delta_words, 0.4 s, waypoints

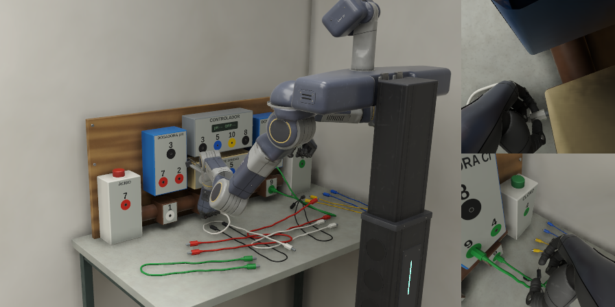R 242 554 2003, -38 92 13, 66 16 74, 12, tips 17 27 106, 17 67 108, 6 43 74, -10 40 66, -21 39 59. L -52 725 1907, 35 63 69, 45 -76 46, 1, tips 15 -36 105, 18 -60 108, 6 -45 62, -10 -42 56, -22 -42 51. Base. Camera 769, 0 26 97, 100 -1 0

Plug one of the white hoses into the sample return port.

R left 1 down 1 away 2 tipaway 0 open 1t500500499i500499500m500500500r500500500l500500500 L right 5 up 1 near 6 tipaway 0 close 1t507473480i507530477m500500500r500500500l500500500 B501500500
